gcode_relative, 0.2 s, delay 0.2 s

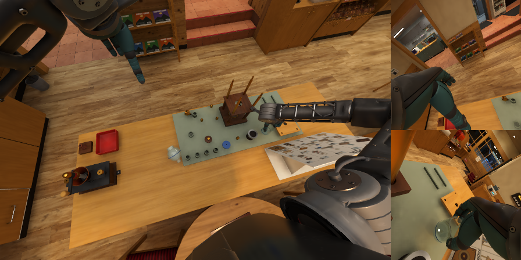R 251 -562 103, -29 0 -96, -2 -100 1, 49, tips 15 14 124, 24 79 125, 6 78 125, -10 41 60. L 531 -39 564, 0 0 -100, -100 0 0, 96, tips 15 12 123, 21 -106 124, 4 -106 125, -13 -107 122. Head -31 67. Camera 210 -30 797, 33 -20 -92, -52 -86 0

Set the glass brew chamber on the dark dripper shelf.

T1 G91 G1 X30.2 Y-10.7 Z35.2 A0.0 B-0.1 C1.2 S34.4
T1 M100 (ring) 0.0 0.9 -1.6
